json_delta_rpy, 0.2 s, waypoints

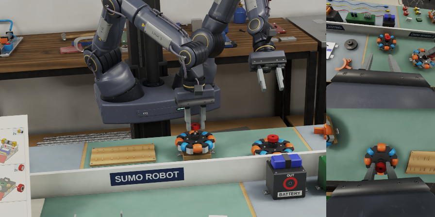R 527 11 97, 0 0 -100, -5 -100 0, 31. L 498 272 178, 75 -14 -65, -18 -98 0, 45. Base. Camera 1892 -384 717, -91 20 -37, 23 97 -5

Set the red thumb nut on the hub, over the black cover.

{"right": {"position": {"x": -0.5, "y": -1.9, "z": -2.0}, "rotation": {"roll": 0.1, "pitch": -0.1, "yaw": -0.2}, "grip": 0.25}, "left": {"position": {"x": 0.3, "y": 0.1, "z": 0.1}}, "base": {"forward": -0.2, "left": 0.2, "turn_left": 0.0}}
